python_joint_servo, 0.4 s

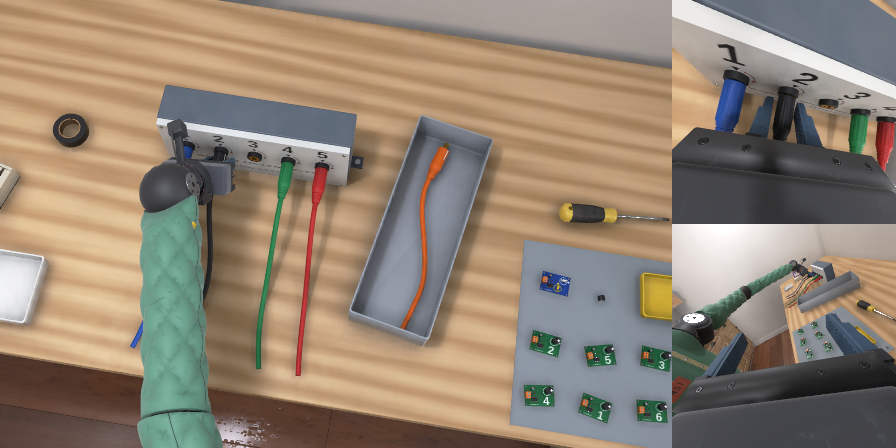R joints 29 26 -6 133 -74 75 -5, 548 -93 338, -4 99 -11, 95 0 -30, 110. L joints 45 83 -50 65 -69 50 -22, 740 963 74, 61 -10 -78, 6 -98 17, 30. Torso joints 604. Camera 251 672 1280, 33 5 -94, 22 -98 2
right.servo_j([0.503, 0.462, -0.103, 2.324, -1.290, 1.304, -0.091])
right.gripper.move(0.110)
left.servo_j([0.781, 1.453, -0.877, 1.136, -1.210, 0.878, -0.390])
left.gripper.move(0.030)
torso.move(0.604)

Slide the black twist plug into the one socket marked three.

left.servo_j([0.773, 1.504, -0.927, 1.283, -1.550, 0.712, -0.230])
